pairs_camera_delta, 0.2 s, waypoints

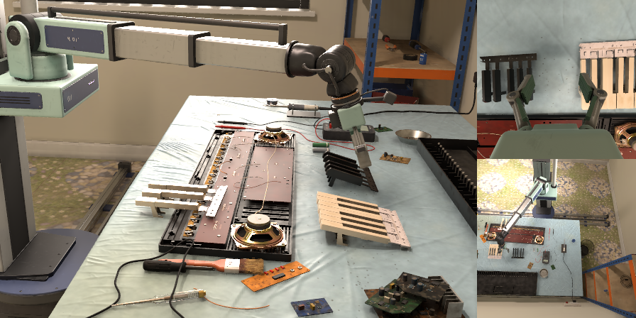R 287 -4 1303, 33 90 30, -9 34 -93, 79. Base. Camera 1228, 2 -94 -34

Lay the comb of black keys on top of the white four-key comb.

position x=+10 y=-20 z=+99 rotation rx=+0.3 ry=-1.8 rz=+1.1
